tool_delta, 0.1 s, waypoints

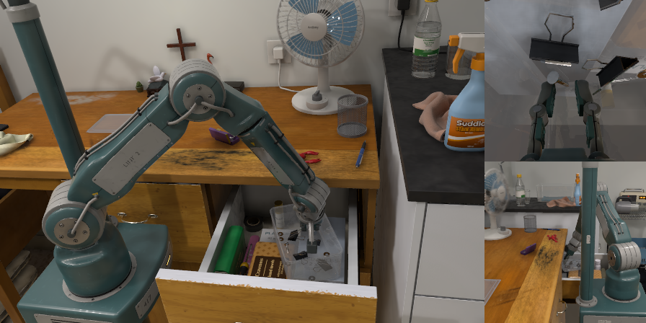R 98 752 877, 4 88 47, -100 1 5, 20. Camera 1514, -6 51 86, 99 11 0

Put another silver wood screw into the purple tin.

R500499505500500500500
